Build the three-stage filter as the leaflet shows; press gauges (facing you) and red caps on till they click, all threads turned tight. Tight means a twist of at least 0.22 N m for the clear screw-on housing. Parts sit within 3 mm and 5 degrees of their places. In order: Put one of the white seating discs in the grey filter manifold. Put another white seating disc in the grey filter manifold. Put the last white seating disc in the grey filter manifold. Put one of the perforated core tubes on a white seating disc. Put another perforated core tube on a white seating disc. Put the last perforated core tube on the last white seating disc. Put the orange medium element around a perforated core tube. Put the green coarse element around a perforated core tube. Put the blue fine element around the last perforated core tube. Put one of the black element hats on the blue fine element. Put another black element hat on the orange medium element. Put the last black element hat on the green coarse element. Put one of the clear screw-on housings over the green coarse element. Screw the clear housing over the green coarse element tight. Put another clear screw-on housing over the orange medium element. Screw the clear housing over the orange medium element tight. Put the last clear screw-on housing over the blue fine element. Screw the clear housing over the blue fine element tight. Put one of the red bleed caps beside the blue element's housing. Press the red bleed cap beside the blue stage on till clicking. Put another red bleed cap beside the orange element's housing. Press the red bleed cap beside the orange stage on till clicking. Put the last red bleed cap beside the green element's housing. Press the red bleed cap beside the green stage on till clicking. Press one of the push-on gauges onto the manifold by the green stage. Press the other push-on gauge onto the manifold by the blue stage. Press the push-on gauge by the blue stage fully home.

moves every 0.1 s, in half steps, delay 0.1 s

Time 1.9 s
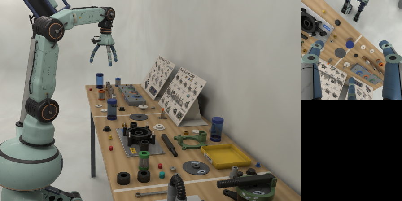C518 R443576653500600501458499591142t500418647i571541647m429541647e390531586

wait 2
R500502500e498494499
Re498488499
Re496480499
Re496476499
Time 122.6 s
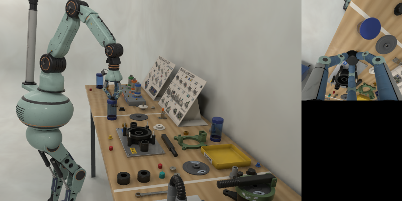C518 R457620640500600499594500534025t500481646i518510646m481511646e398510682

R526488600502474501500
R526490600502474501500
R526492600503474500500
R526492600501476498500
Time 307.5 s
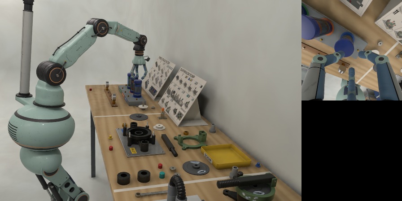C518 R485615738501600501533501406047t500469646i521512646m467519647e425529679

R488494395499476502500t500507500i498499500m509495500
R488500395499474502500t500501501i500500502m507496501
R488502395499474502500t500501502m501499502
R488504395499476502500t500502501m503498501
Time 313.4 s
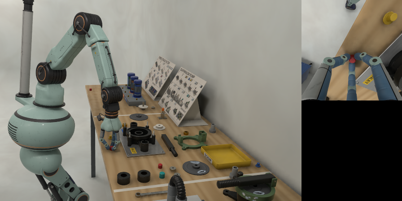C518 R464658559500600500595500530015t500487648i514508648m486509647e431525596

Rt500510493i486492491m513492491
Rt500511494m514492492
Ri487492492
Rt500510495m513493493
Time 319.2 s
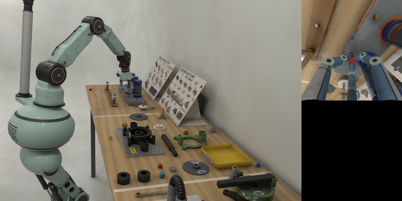C518 R468645746514599504595485527013t500488646i513507646m487509646e419532688

Ri486493492
hold
hold
R498508499
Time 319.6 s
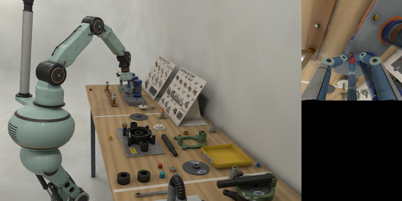C518 R468645746514599504595485527013t500488646i513507646m487509646e418532688

R498514499
R498516499
R500514500
R500510500
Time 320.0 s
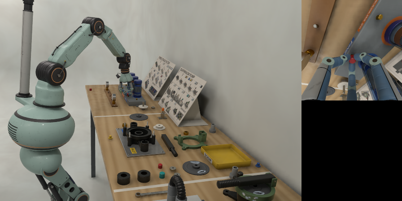C518 R468648746514599504595485527013t500488646i513507646m487509646e419533688

hold
hold
hold
Rt500505498i493496496m506496497
Rt500499500i499500500m501500500
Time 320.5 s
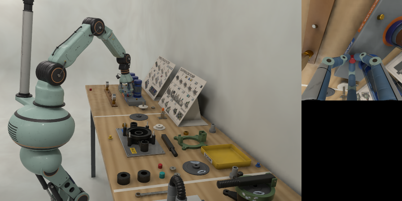C518 R468649746514599504595485527013t500488646i513507646m487509646e419533689

Rt500498500i502501500m498501500
Rt500496500i503502500m497502500
hold
Rt500498500
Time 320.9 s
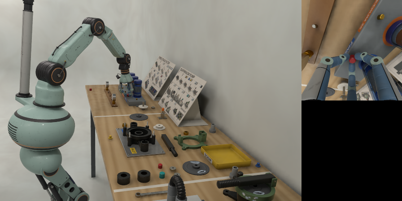C518 R468649746514599504595485527019t500485646i515509646m484510646e419533689

Rt500498500m501499500
Rt500498500m501499500
R502496501t500498500
R502490501499500504500
R503482500500500507500m499500500
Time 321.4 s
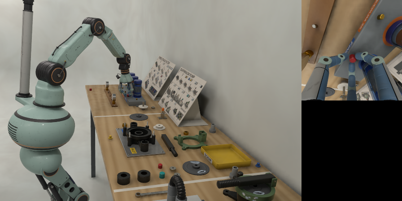C518 R468648746514599504595486527021t500482646i516510646m484510646e419533688

R504476501499500509500m499500501
R506478502498500506500
hold
hold
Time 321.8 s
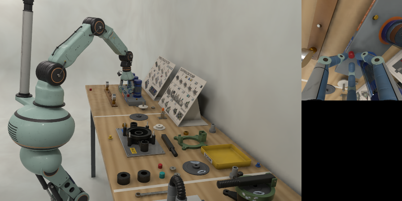C518 R469644746509600503596491527022t500481646i516510646m483510647e420533687

R500500500
hold
Rt500505500i496498500m505497500
hold
Rt500505500i496497500
Rt500505500i496497500m505497499
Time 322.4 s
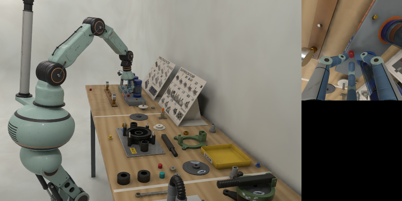C518 R469644746509600503596491527016t500485647i514509647m486508647e420533687

Rt500505500i496497500m505497499
Rt500505500i496498500m505497500
Rt500505500i495498500m504498500
Rt500505500i495498500m504498500
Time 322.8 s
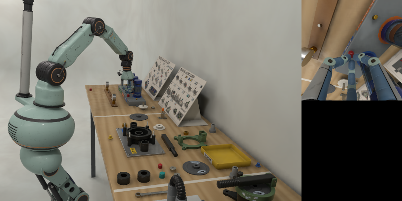C518 R469644746509600503596491527004t500491647i509505647m492505647e420533687

Rt500504500i495497500m504497500
Rt500502499i498498499m503498499
Rt500505497i494496496m507496496
Rt500506497m507496496
R500504500
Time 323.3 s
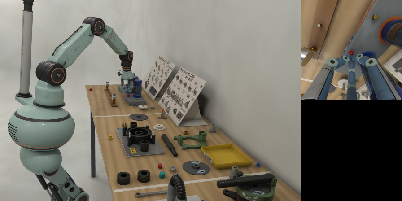C518 R469644746509600503596491527000t500493647i507504647m494504647e420533687

R500508500
R500512500
R500514500i494496497
R500514500
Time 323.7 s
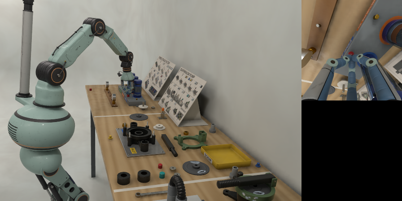C518 R469646746509600503596491527000t500493647i507504647m494504647e420534688

R500518500t500508497i491495496m509494495
R500520500i491495495
hold
Rt500507496
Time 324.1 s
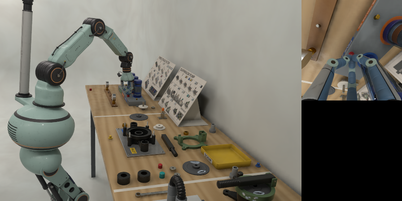C518 R469646746509600503596490527000t500494647i507504647m494504647e420534688

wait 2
R503504500t500506497i493495496m507495496
R502490501t500498499i500499498m500499498
R500480500t500490499i507504499m492504499
R498476499t500488500i510505500m490505500
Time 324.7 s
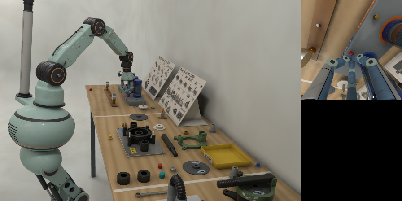C518 R469644746509600503596491527002t500491646i508504646m493504646e420533687

R500484500t500490500m491505500
R502492501
hold
hold
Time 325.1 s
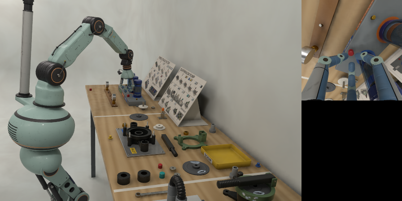C518 R469642746509600503596491527022t500481646i517509647m484509646e420532687

hold
R501474498t500497500i502502499m497502500
R502446497
R506424485500502500500i502502500
R513416472499504502500
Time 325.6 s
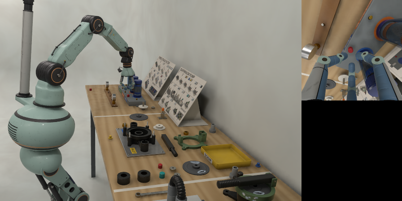C518 R470634746509600503596491527027t500478646i518510646m482511646e417527683

R524422453
R537436435500502500500
R545458421500504500500
R548478414
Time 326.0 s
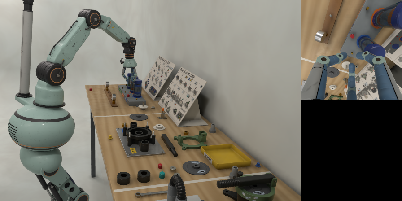C518 R474620736509600503596491525028t500478646i519511647m481511646e416521676

R547498411
R547510411498504499500
R547516411
R549518409499504502500
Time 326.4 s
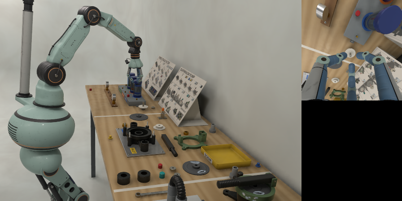C518 R486618714509600503597491523028t500478646i519511647m481511646e419517665

R549520409
R549522412498502499500
R547522411
R546520413498504499500
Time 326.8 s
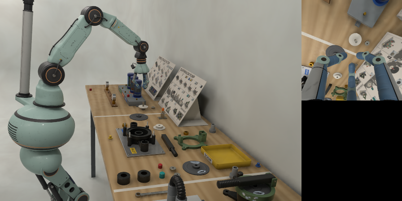C518 R496622697508600502597491521028t500478646i519511647m481511646e423517660

R540518425500504500500
R532514439
R517508466
hold
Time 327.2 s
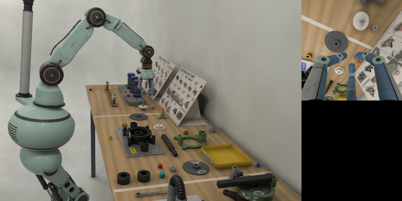C518 R505626679508600502598491519028t500478646i519511647m481511646e429519654

R500500500
hold
B500500499
B500498492
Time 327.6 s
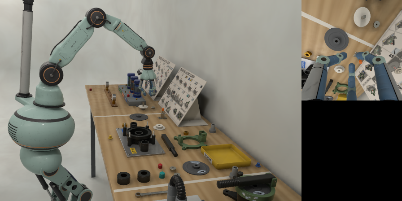C518 R505626679509600502598491519028t500478646i519511647m481511646e429519654

B501494479
B501490464
B501487451
B502484441
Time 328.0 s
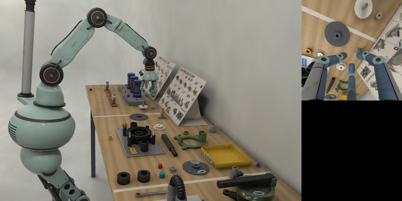C518 R510626667509600501599491512028t500478646i519511647m481511646e434519647

B502482433
B502481430
B502481429
B502481432
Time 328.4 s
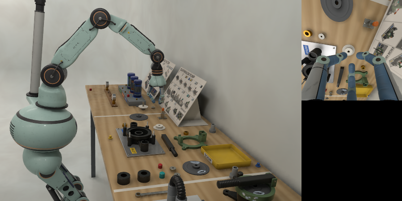C518 R520626634509600500599491491028t500478646i519511647m481511646e441519630

B501483436
B501486446
B501489458
B501492472
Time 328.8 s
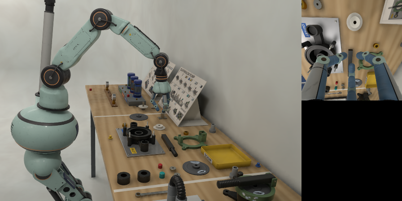C518 R523626604508600498596491474028t500478646i519511647m481511646e444519615

B501496487
hold
hold
hold
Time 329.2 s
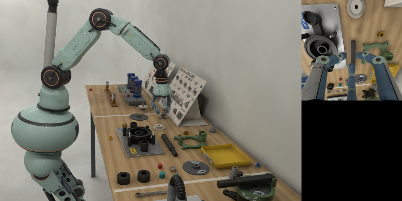C518 R523626598508600498595491470028t500478646i519511647m481511646e445519613

hold
hold
R499500474
R499498445500502502500
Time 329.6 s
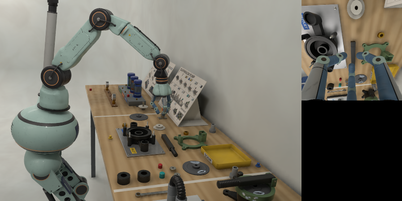C518 R523626598508600498595491470028t500478646i519511647m481511646e445519613

R501498417502504502500
R501498401502504502500
R500496395501502504500
R500496395499502504500
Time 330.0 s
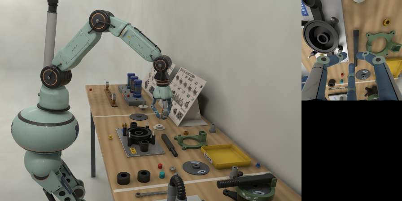C518 R523626579507600498595493468028t500478646i519511647m481511646e447523603

R500498393500504502500
R500498391500504502500
R500500391500504502500
R500504393499504504500
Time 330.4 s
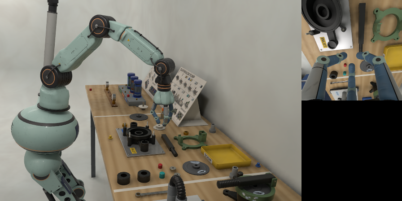C518 R523625555504600499594496466028t500478646i519511647m481511646e450529591

R500514395
R499524397500502502500
R500542405502504502500
R501560419500504502500
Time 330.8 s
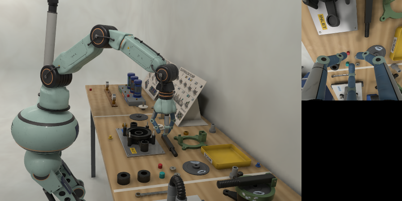C518 R523629532502600500593498464028t500478646i519511647m481511646e454542578

R499574443500502502500
R500574470500502502500
R500556488
R500530498
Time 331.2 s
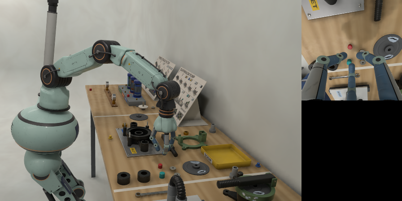C518 R523642522500600501593501462028t500478646i519511647m481511646e457553572

R500514500
hold
R500502500
hold
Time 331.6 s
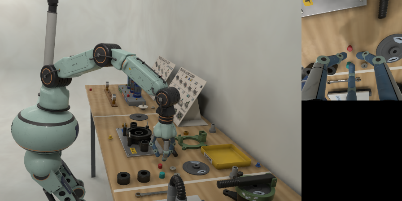C518 R523647522500600500592500462028t500478646i519511647m481511646e458555571

hold
hold
R493516507
R488532513
R491542511
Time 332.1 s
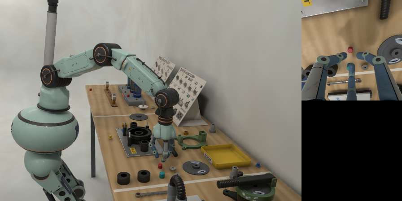C518 R521650523500600500592500462028t500478646i519511647m481511646e458554571

R495544505
R498534502
R500520502
R500510500
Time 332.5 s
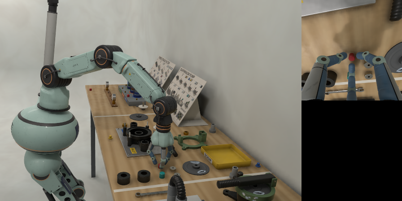C518 R521657524500600500592500462028t500478646i519511647m481511646e459556571

R500504500
hold
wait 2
Rt500505500i495497500m504498500
hold
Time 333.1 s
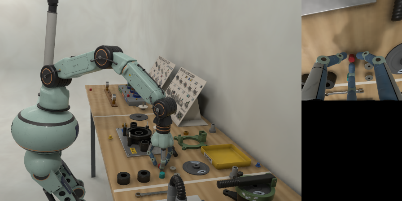C518 R521658524500600500592500462027t500479646i518511647m481511646e459557571

Rt500505500m504498500
Rt500505500i495497500m504497500
Rt500505500i495497500m504498500
Rt500505500i495497500m504497500
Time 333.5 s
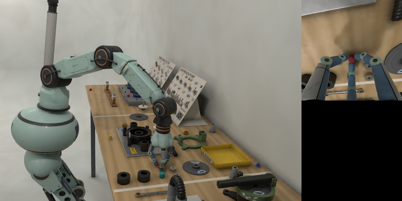C518 R521658524500600500592500462017t500484647i513508647m485509647e459557571

Rt500502499i496498498m503498499
R500502500t500506496i491495494m508495495
Rt500510494i486492491m513492492
Rt500511494i486492491m514492491
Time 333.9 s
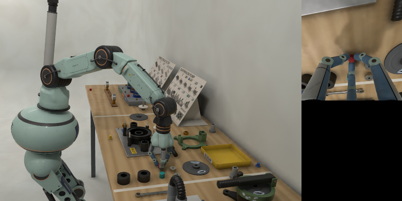C518 R521658524500600500592500462013t500486646i512507647m486508646e459557571

Rt500510495i487492492m513493492
hold
Rm513493493
hold
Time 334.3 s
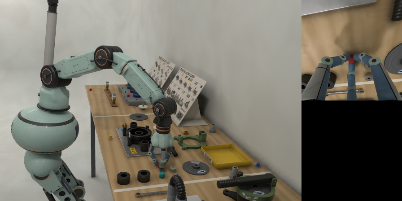C518 R521658524500600500592500462013t500486646i512506646m487508646e459557571

hold
R500474500
R500446502
R499420506
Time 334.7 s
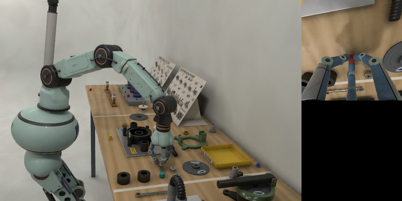C518 R521654524500600500592500462013t500486646i512506646m487508646e458556571

R498408514500498500500
R498404530500496500500
R500410546500496502500
R499424566500496502500
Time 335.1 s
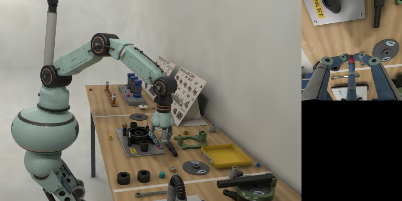C518 R521632530500600500593499464013t500486646i512506646m487508646e454541578

R497444582
R496466594502498500500
R495484602502496500500
R496498604
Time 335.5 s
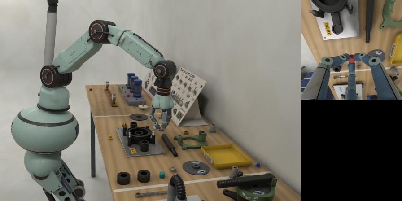C518 R520624547501600500594499466013t500486646i512506646m487508646e450531587

R497506602500496502500i486494492m512492493
R496508604
R495508602502498500500
R494506588502496500500
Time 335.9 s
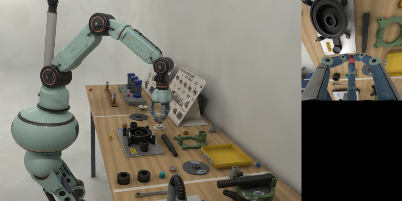C518 R519625570500600499595500468013t500486646i511507646m487507646e448524599

R497504568
R499502540
R500502514
hold
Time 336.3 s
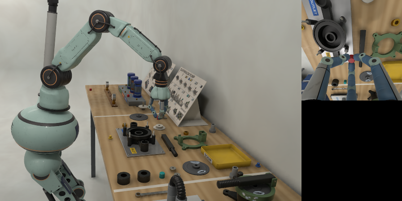C518 R518626583500600500595500470013t500486646i511507646m486507646e446521606

hold
hold
B500502502
B501506505
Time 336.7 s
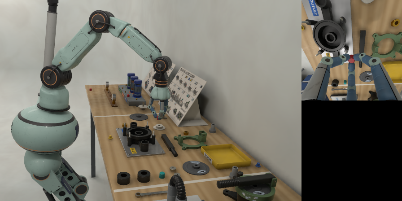C518 R519626583500600500595500470013t500486646i511507646m486507646e446521606

B502510509
B502514513
Ri488493493 B502518516
B503521519
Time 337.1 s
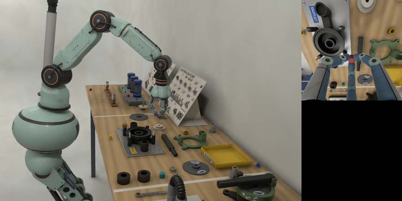C518 R519626593500600500596500473013t500486646i511507646m486507646e446521614

B503524522
B504527525
B504530527
B504533529
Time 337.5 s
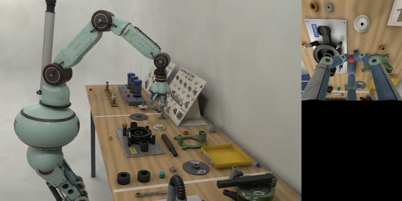C518 R519626611500600500598500479013t500486646i512507646m487507646e445521625

B504535531
B505536533
B505537534
B505538534
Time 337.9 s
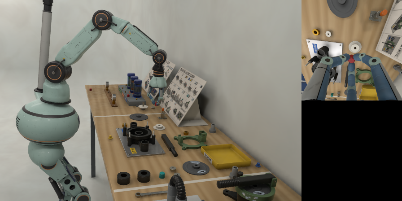C518 R516626643500600500600500490013t500486646i512507646m487507646e440521650

B505538534
B505538535
B505538535
B504537533
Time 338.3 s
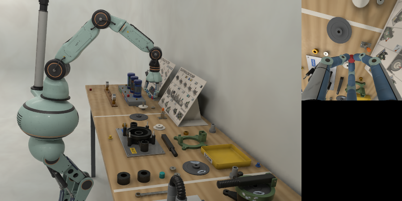C518 R510626673500600500600500501013t500486646i512507646m487507646e434521672

B504536531
B504534530
B504531529
B504528526
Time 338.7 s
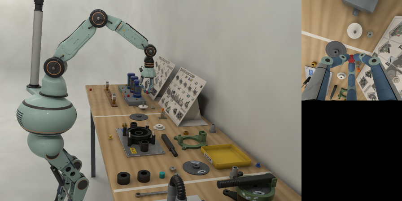C518 R502626696500600500600500509013t500486646i512507646m487507646e428521686

B504526524
B503523521
B503520518
B502516514
